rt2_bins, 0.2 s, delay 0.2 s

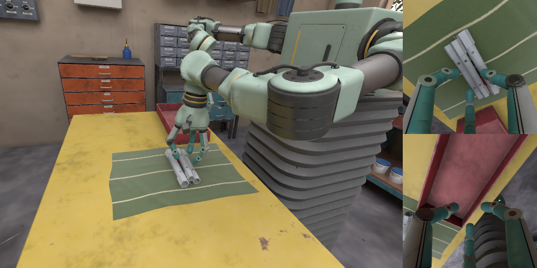R 356 -239 97, 0 0 -100, -100 0 0, 48, tips 0 -32 147, 28 16 146, -27 16 147. L 471 -1 51, 7 0 -100, 100 0 7, 45, tips 0 31 146, 26 -15 146, -26 -15 146. Base. Camera 654 512 373, -36 -83 -42, -93 36 8

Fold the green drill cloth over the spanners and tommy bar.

0 124 160 127 128 128 128 168 128 128 128 128 128 128 128 128 128 102 148 125 127 131 128 166 128 128 128 128 128 128 128 128 128 128 128 128
